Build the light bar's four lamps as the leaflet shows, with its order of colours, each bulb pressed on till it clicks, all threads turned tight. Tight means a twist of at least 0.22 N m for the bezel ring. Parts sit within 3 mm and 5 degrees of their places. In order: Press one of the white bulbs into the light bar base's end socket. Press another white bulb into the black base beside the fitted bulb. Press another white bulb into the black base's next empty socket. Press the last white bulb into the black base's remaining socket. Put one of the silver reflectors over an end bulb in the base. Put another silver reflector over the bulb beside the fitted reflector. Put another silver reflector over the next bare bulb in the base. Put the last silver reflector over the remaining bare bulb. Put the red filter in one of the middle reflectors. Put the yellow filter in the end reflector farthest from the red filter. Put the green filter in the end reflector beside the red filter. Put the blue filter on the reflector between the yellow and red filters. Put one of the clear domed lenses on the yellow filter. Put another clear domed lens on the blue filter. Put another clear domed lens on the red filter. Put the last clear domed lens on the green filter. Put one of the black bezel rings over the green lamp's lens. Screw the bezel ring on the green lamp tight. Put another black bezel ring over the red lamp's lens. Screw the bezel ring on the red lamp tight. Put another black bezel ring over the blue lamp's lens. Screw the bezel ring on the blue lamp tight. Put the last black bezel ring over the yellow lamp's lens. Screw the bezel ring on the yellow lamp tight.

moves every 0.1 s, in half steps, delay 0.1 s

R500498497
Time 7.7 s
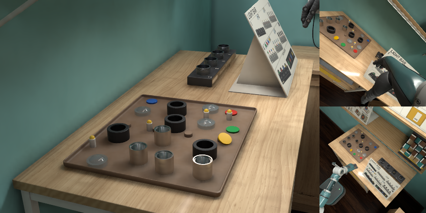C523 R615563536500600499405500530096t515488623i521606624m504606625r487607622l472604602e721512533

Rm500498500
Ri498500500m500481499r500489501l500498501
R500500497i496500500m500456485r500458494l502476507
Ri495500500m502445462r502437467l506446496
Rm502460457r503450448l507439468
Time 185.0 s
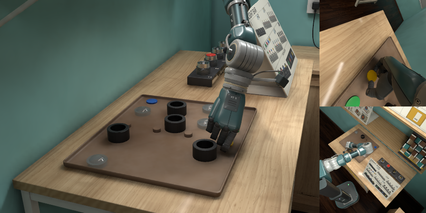C523 R537625480483593531473526407017t517524606i517569607m506544571r490540563l479539557e558529557

Rm500500497
Rt500504499i500495499r500501498l500501499
hold
R504502505t501505499i501494499m500500498r500501498l500501498
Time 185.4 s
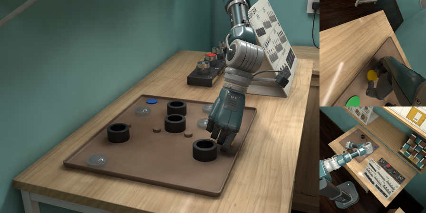C523 R537625480483593531473526407017t517525606i517569607m506544568r490541561l479540555e558529557

R504498505
R504494505t500507498i501493498m500500497r500501497l500501498
R503490503
R503490501t500509497i501492498m500500497r500501498l500500498
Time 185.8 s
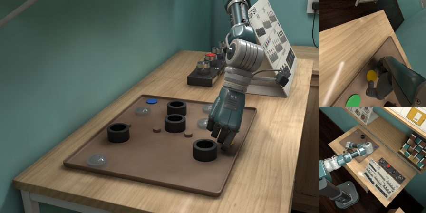C523 R537624481483593532473527407017t517524607i517568607m506544565r490542558l478541553e558529558

hold
Ri501493498m500501498r499501498
hold
hold
R502492499496506500500
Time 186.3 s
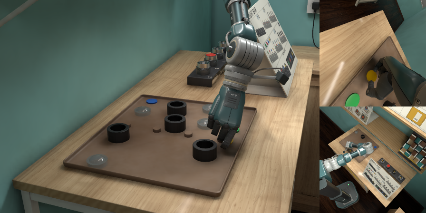C523 R537624481483593532473527407017t517524607i517568607m506545563r490543556l478541551e558529558

R499486503491514500500
R492484506486522497500
R485486511481528497500
R474490516479530496500
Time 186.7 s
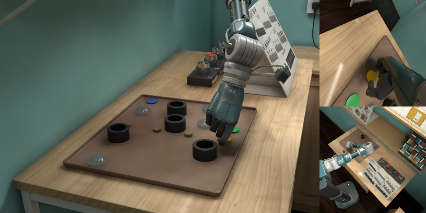C523 R536621481488596527463521409017t517524607i517568607m506545563r490543556l478541551e560525560

R469494520479530496500
R466502521479530496500
R468508521479530496500
R473514514481530495500
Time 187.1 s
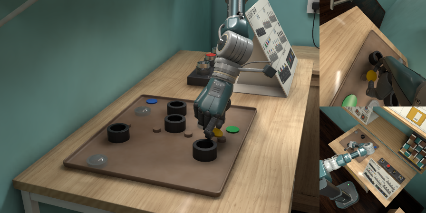C523 R529621485495599514444509417017t517525607i517568607m506545563r490543556l478541551e562522563

R482520510481528497500
R493520505484524498500
R499516503488518498500
R503512501494510501500
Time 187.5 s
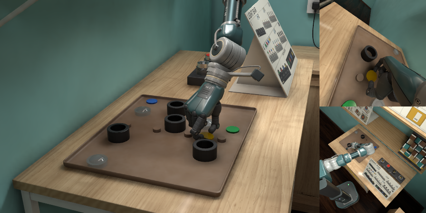C523 R526625486500600502430501429017t517525607i517568607m506545563r490543556l478541551e562523563

R503508501
R502506499
R504508498
hold
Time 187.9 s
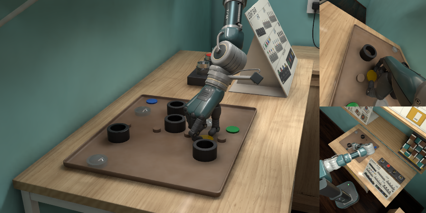C523 R526626486499600500428499431017t516525606i517569607m506545563r490543556l478541551e562523563

hold
R502504499
hold
Rt502506499i501494498
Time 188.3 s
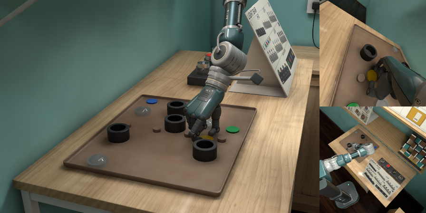C523 R526627486499600500428500431017t516525606i517569607m506545563r490543556l478541551e562523563

Rt500502500i500498500
Rt500499500i500501500
Rt499498500i500501500
R502502499500500500500t500498500i500502500
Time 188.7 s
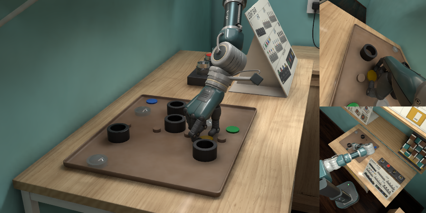C523 R526627486499600500428500431018t516524606i517570607m506545563r490543556l478541551e562524563

Rt500497500i500503500
Rt499495500i499505500m500499502r500499501l500499501
Rt500495501i499506501m500499505r500500503l500499504
Rt500497501i499506501m500498507r500499504l500499503
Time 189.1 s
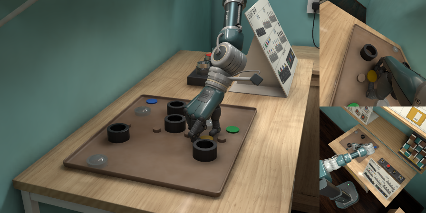C523 R526627486500600500428500431024t515519606i517574607m506544565r490542558l478540553e562524563

R503500501m500499507l501499506
Rt501499500m500500506r501497504l501499504
Rr500498504l501499504
hold
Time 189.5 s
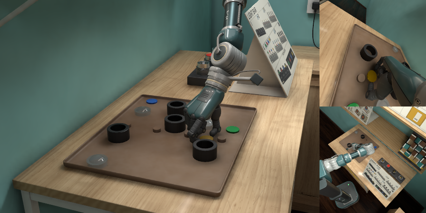C523 R526627486500600500428500431026t516519606i516577607m506543573r490540563l479539558e562524563

Rt501499500m500500501r500500502
Rt500501500i500499500r500501502
Rt500505499i500495499m500500498r500501499l500501498
R503502497t500508498i501492498m500500497r500500497l501500497
R504500494t501507499m500500497r500500497l501501497
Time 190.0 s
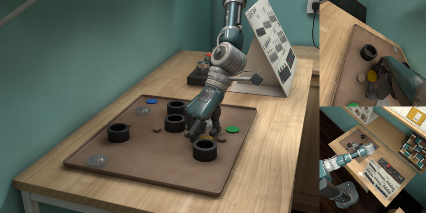C523 R526627486500600500428500431020t516523605i517572606m506543572r490540563l479539558e562524563

Rt501505499i501495499m500500497r500500497l501501497
R504498498t501504500i501496500m500500497r500500497
Rt500503500i500497500m500500497l500500498
Rt500501500i500499500m500500497r500501497l500500498
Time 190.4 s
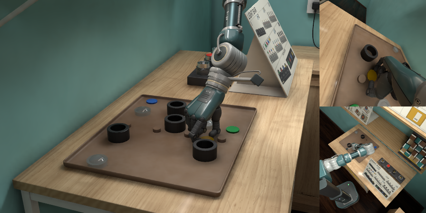C523 R526627485500600500428500431017t517525606i517571606m506543568r490540560l479540555e562524562

Ri500498500m500500497l500500498
Rl500501498
Rt500502500i500497500m500501498r500501499l500501499
Rt500503500m500501499
Rm500501500r500501500
Rt501504499i501496499
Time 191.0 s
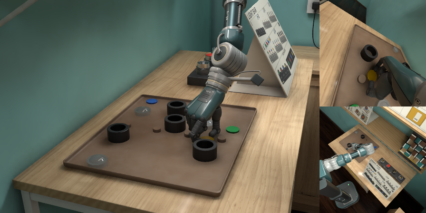C523 R526627485500600500428500431017t517525606i517570607m506544564r490543557l478542552e562524562

Ri501495499m500500499r499501500
Rt501505499i501494499r499501499l500501499
Rt500506498i501493498m500500498
Rt500507498
Ri501492497r500500499
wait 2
R502494499
R503484501500502500500
R503472503500512500500t500506498i501494498
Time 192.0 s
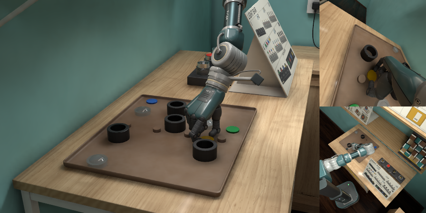C523 R526626486500600500428500431017t516525606i517570607m506545563r490543556l478542551e562523563

R502462506500522500500t500504499i500496499e513488516
R503448516500530500500t500503499i500497499m500500501e524484525
R503436532500536500500r500500501l501499501
R505434552500538500500
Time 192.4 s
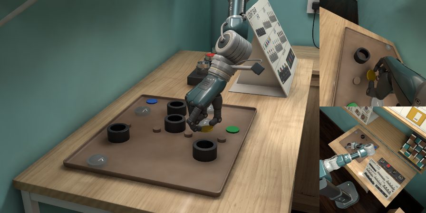C523 R526616489500600500415500447017t516525606i517570607m506545564r490543556l478542551e567519568

R505436567500538500500t501504499i501496499
R505446581500540500500i501495498
R504456590500540500500t501506498i501494498m500500499r500500499l500501499
R503466592500538500500
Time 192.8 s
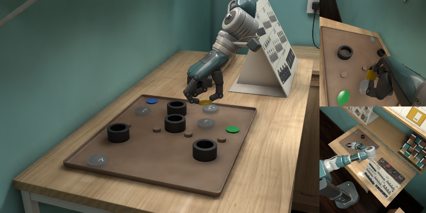C523 R526604505500600500404500473017t517525606i517570607m506545564r490543557l478541552e578510576

R504474594500538500500t500504499i501496499
R504480594500538500500t500503499i501497499
R505482596502538499500m500500501r500500501l501499501
R503486597502538499500m500500502
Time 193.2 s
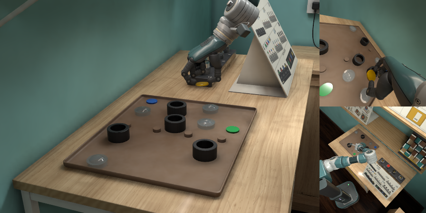C523 R527599525500600500400500500017t516525606i517570607m506545563r490543556l478542551e591502581

R504488599500540500500
R504492599500540500500
R503492597502538499500
R503494597502538499500
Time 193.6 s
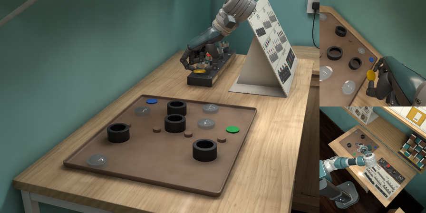C523 R527598546500600500404500528017t516525606i517570607m506545565r490542557l479541552e600497583

R503496597502540499500e530494509
R505498596500540500500e525498507
R505498596500538500500e519496505
R512498597503538501500
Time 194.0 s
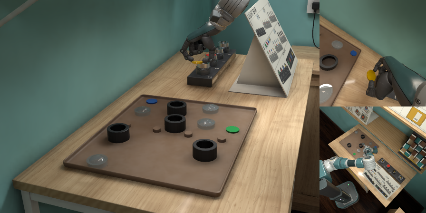C523 R528597567500600500416500554017t516525606i517570607m506545565r490542557l479541552e606496584

R519498594502538499500
R527498593500538500500
R529500592500540500500
R531500591502540499500
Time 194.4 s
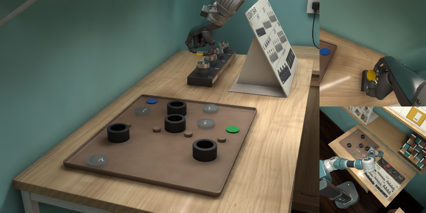C523 R532597587500600500434500575017t516525606i517570607m506545565r490542557l479541552e611494585

R533500590502538499500
R535498590502538499500
R535498590500538500500
R535498590502538499500
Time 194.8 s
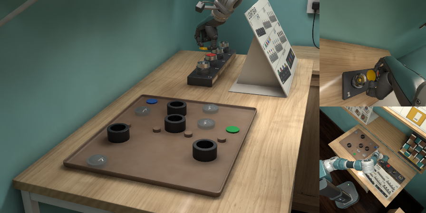C523 R539597607500600499457501590017t516525606i517570607m506545565r490542557l479541552e614494585

R536500589502538499500
R536500589502540499500
R538500588500540500500e497522508
R538498588500538500500e498526510
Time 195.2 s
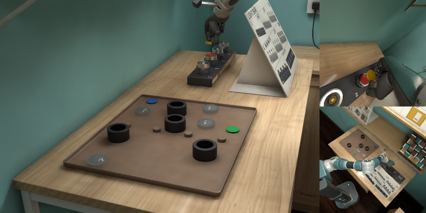C523 R546597626500600500484500599017t516525606i517570607m506545565r490542557l479541552e614495586

R539498590502538499500e493530509
R538500588502538499500
R537502586502540499500t500504499i500496498
R538506588502540499500
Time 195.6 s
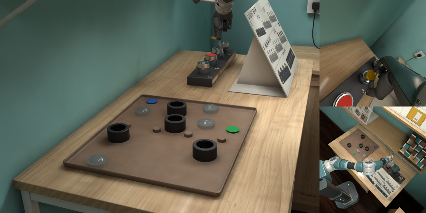C523 R554597645500600500512500599017t516525606i517570607m506545565r490542557l479541552e613501588

R537510586502538499500
R535518581500538500500i501495498m500500499
R533526571500538500500t501506498i501494498r500500499
R523532547502532499500t501507498l500501499
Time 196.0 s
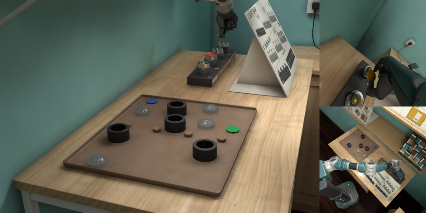C523 R562601663500600499539501592017t516525607i517569607m506545564r490542557l479541552e609514590

R513532525502522499500i501493498m500500499r500501499
R505518507502512499500t501508497i502492497
R504504498t501506498i501494498
Rt500503499i500496499
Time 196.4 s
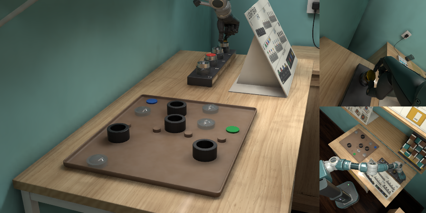C523 R563606667500600499549501587017t516525607i517570608m506545563r490543556l478542551e605521590

Rm500500501r500499501l500499501
Ri501496498
hold
R499498494
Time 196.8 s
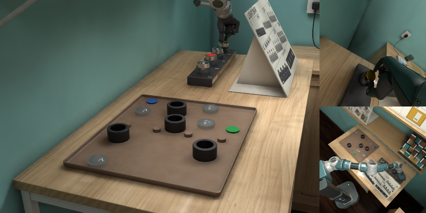C523 R563606667500600500549500587017t516525607i517569607m506545564r490542557l478541552e605521590

R500498491
hold
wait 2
R499500494501500502500
Ri500497499m500500502r500500501l501500501
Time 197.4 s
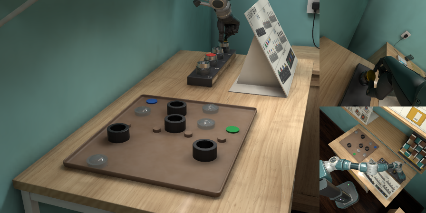C523 R563606667500600500549500587017t516525607i517569607m506545564r490542557l478541552e605521590

R499502494503500501500i500498499
R503504497r500500502l501500501
R503504497t500503499m500499502l500499501
R505502496r500499501l500499501
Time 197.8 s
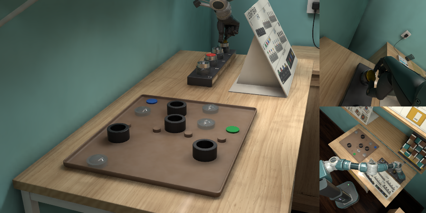C523 R563607666499600501549500587017t516525607i517569607m506545566r490542559l479541553e605521590

R505500496r500499501
R507500495
R505498496498500494500
R503498497495500489500
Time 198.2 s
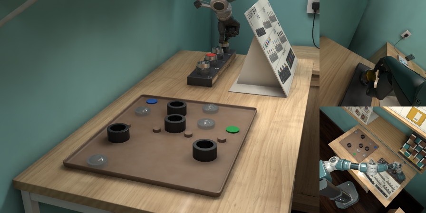C523 R564608666500600501549500587016t516525607i517569607m506544567r490541560l478540554e605522590

R498498496494500485500e472542495
R498498496494500485500
R500498496496500491500
hold
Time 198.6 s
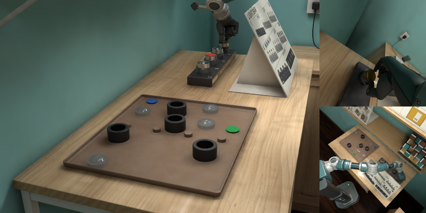C523 R564608667509599496549499587016t516525607i517569607m506544568r490541560l478540554e601527589

hold
R504498494500500500500
R502498495
Rt500501500i500499500
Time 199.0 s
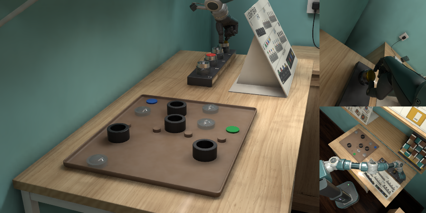C523 R564608667510599496548499587016t516525607i517569607m506544568r490541560l478540554e601527589

Rt500499500i500499500
Ri500501500
Rt500498500i500502500
Rt499495500i499505500m500500501r500500501l500500501
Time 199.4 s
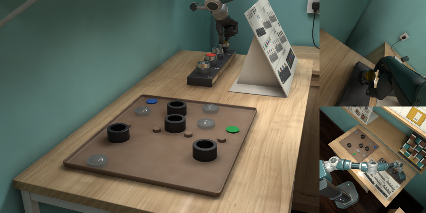C523 R564608667510599496548499587017t516524607i517570607m506544568r490541560l478540554e601527589

Rt499493500i499506500m500500504r500499503l500500502
Ri499505500m500500505r500499504
Rt501497500m500500504r500499504l500500502
Rm500500503
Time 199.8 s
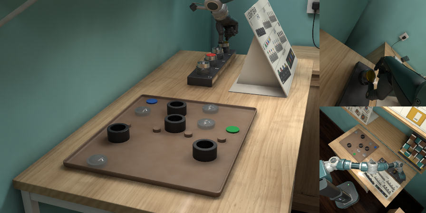C523 R564608667510599496548499587027t515518607i516576607m506543572r490540563l478540556e601527589

Rr500500502l500500502
hold
Rl501499502
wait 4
R504496494
hold
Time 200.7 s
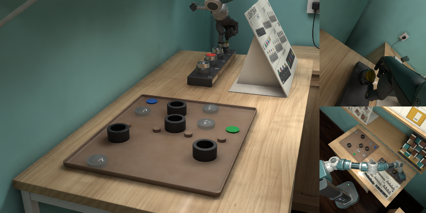C523 R564608667510599496548499587028t516517607i516577607m506543574r490540566l479539559e601527589

hold
hold
R499478487500496500500
R495456474500492500500
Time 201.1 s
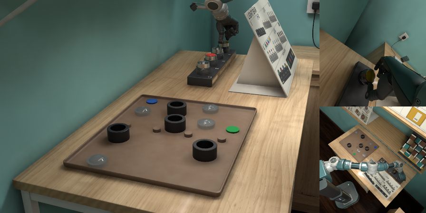C523 R563606666510599496548499588028t516517607i516577607m506543574r490540566l479539559e602525589

R487450445500488500500
R476458414499486503500
R468472396499484503500
R466482392498482501500
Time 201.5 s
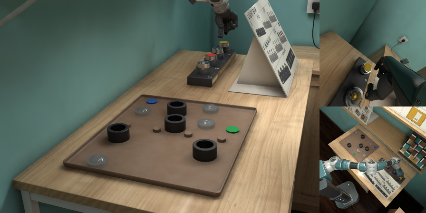C523 R559598651509600497539499592028t516517607i516577607m506543574r490540566l479539559e608509589

R464492391498482501500
R464496391498484501500
R466498391498484501500
R467498388500482500500
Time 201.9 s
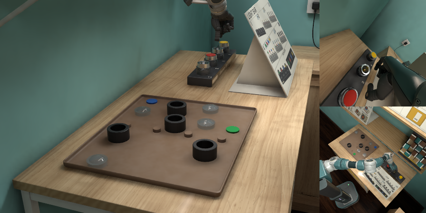C523 R552597629510600497527500596028t516517607i516577607m506543574r490540566l479539559e608501586

R467498390500482500500
R467500390498484501500e480498494
R469500389498484501500e478502494
R471498388498484501500e473504494
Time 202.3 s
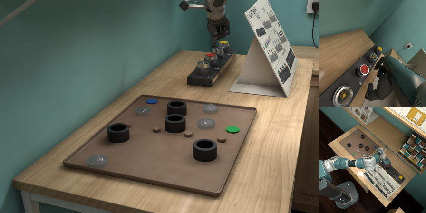C523 R545597606510600498515500599028t516517607i516577607m506543574r490540566l479539559e604498585

R474498389498482501500
R476500389498482501500
R480500389498484501500
R484500387498484501500
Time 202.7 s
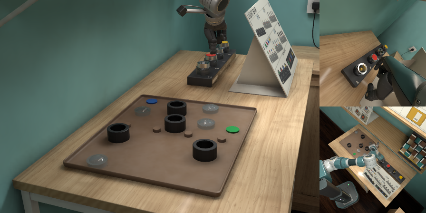C523 R540597584509600499503501600028t516517607i516577607m506543574r490540566l479539559e598498583

R490500387498484501500
R498500385500482500500e458524490
R505500387500482500500
R510502387497482499500
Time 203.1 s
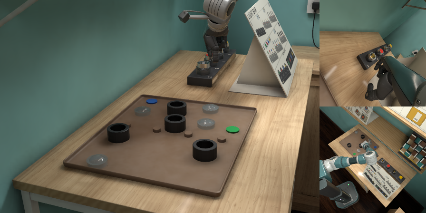C523 R539597560509600500491501600028t516517607i516577607m506543574r490540566l479539559e590502580

R510504387497480499500
R510506387498476501500
R510508393498470501500
R511510404498466501500
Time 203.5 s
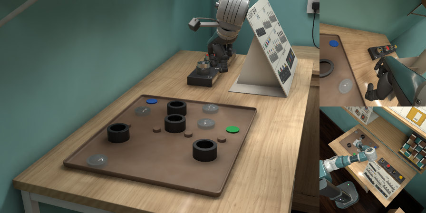C523 R541598537509600500473502596028t516517607i516577607m506543574r490540566l479539559e579509575

R509510420498464501500
R507508436498462501500
R507508451498462501500
R507508460498462501500
